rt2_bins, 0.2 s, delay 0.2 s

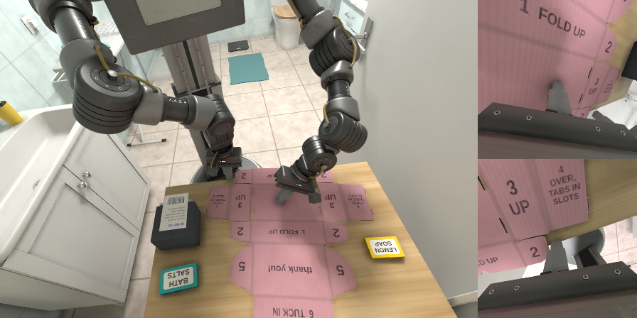R 367 -27 21, 0 0 -100, -43 -90 0, 0. L 524 89 16, -9 -47 -88, -38 -80 46, 0. Base. Camera 835 -93 645, -63 15 -76, 36 92 -12

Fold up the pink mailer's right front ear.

0 130 132 123 128 128 128 254 128 128 128 128 128 128 254 128 128 128
